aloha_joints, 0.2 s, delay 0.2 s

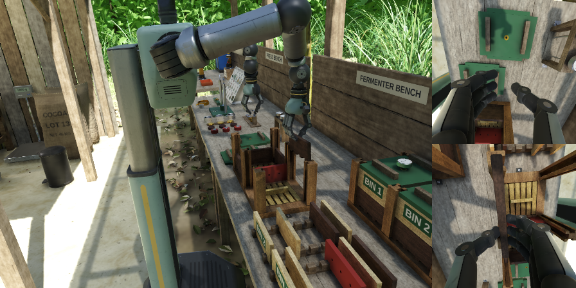R joints 107 12 -121 99 -67 15 -12, 492 -71 249, -6 -9 -99, -99 -10 7, 8, tips 0 -14 144, 23 11 146, 0 11 147, -23 11 146. L joints 110 77 -127 115 -73 -4 -48, 405 433 218, 0 1 -100, 99 10 0, 24, tips 0 22 145, 23 -20 147, 0 -20 147, -23 -20 147. Torso joints 842. Base. Camera 153 -1165 690, 2 93 -38, 99 -6 -8
[1.926, 1.352, -2.209, 2.015, -1.277, -0.065, -0.836, 0.19, 0.000, 0.022, 0.145, 0.023, -0.020, 0.147, 0.000, -0.020, 0.147, -0.023, -0.020, 0.147, 1.869, 0.212, -2.105, 1.724, -1.163, 0.266, -0.207, 0.06, 0.000, -0.014, 0.144, 0.023, 0.011, 0.146, 0.000, 0.011, 0.147, -0.023, 0.011, 0.146, 0.842, 0.000, 0.000, 0.000]

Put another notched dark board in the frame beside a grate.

[1.926, 1.354, -2.209, 2.013, -1.276, -0.065, -0.841, 0.19, 0.000, 0.022, 0.145, 0.023, -0.021, 0.147, 0.000, -0.021, 0.147, -0.023, -0.021, 0.147, 1.855, 0.233, -2.106, 1.728, -1.138, 0.252, -0.219, 0.00, 0.000, 0.016, 0.127, 0.023, -0.005, 0.139, 0.000, -0.006, 0.139, -0.023, -0.006, 0.139, 0.842, 0.000, 0.000, 0.000]
